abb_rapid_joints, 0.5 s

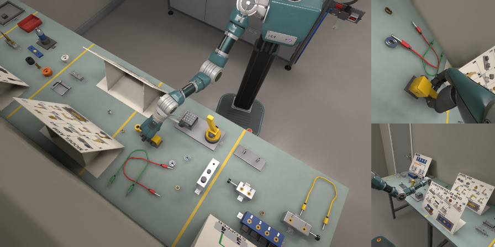R joints 38 13 18 66 -12 -66 -12, 663 -440 42, -7 -30 -95, 96 -27 1, 17, tips 15 30 124, 23 62 125, 6 62 125, -10 41 57, -21 41 52. Torso joints 760. Base. Camera 1037 -130 1076, -43 -14 -89, -33 94 0
MoveAbsJ [38.1,13.1,17.6,66.4,-11.7,-66.3,-11.8], vmax, fine, tool0;
g_MoveTo 17.1;
Set_thumb [15.1,29.7,124.0];
Set_index [23.3,61.6,125.2];
Set_middle [5.6,62.0,124.8];
Set_ring [-9.5,41.2,57.3];
Set_little [-21.4,40.7,51.9];
Set_torso [760.4];
Set_base [0.0,0.0,0.0];

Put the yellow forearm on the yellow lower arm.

MoveAbsJ [43.7,12.9,15.7,68.7,-13.0,-73.9,-12.2], vmax, fine, tool0;
g_MoveTo 2.5;
Set_thumb [16.1,45.7,119.0];
Set_index [22.0,52.6,122.4];
Set_middle [6.1,55.2,122.5];
Set_ring [-10.2,42.9,55.6];
Set_little [-21.1,40.8,51.6];
